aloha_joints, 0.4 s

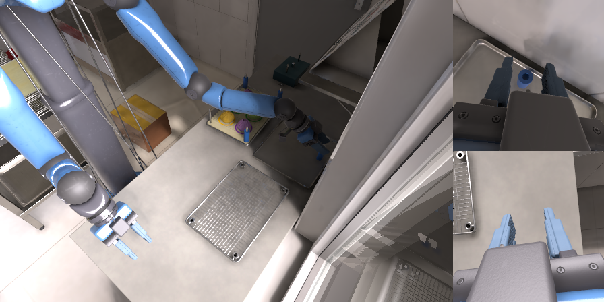R joints 7 -2 131 4 -94 -5, 500 -248 146, 57 1 -82, 0 -100 -1, 42. L joints 13 31 65 -7 -47 9, 766 399 84, 72 26 -65, 34 -94 0, 42. Torso joints 736. Base. Camera 821 -302 848, -35 50 -79, 82 57 -1
[0.234, 0.549, 1.131, -0.120, -0.819, 0.153, 0.45, 0.115, -0.033, 2.289, 0.072, -1.649, -0.080, 0.45, 0.736, 0.000, 0.000, 0.000]

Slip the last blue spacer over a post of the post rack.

[0.234, 0.548, 1.085, -0.125, -0.768, 0.161, 0.45, 0.115, -0.033, 2.289, 0.071, -1.649, -0.079, 0.45, 0.736, 0.000, 0.000, 0.000]
